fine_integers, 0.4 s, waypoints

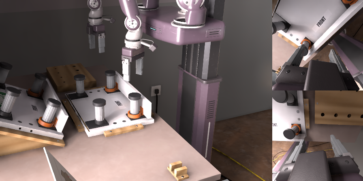R 289 -265 201, -1 1 -100, 22 -98 -1, 80. L 246 85 176, 0 -1 -100, -85 -52 0, 80. Base. Camera 772 1274 671, -38 -83 -40, -91 41 1
28925,-26502,20116,-31133,-3448,149,8000,24603,8474,17570,27327,-15366,40,8049,0,0,0

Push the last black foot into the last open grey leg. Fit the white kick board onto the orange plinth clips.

28938,-26463,20113,-31142,-3456,162,8000,26607,18377,18782,29728,-10252,36,8049,-13,-3,0
